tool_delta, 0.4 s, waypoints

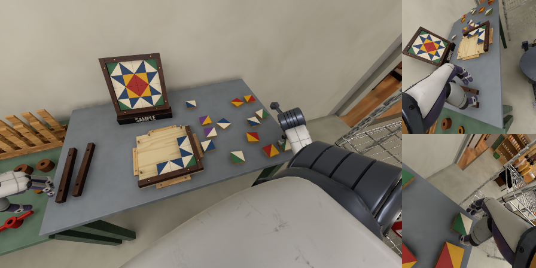R 397 590 413, 0 100 0, 93 0 36, 63, tips 15 8 124, 24 86 125, 6 86 125, -10 40 66, -21 39 59. L -466 471 126, -1 100 0, -65 -1 -76, 38, tips 15 -20 125, 24 -74 125, 6 -73 125, -10 -40 66, -21 -39 59. Base. Head -35 52. Camera 1432, 0 79 61, 100 0 0

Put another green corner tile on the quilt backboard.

R500500516499500501499t500500500i500500500m500500500r500500500l500500500 L500500500t500500500r500500500l500500500 B500500500 E500500
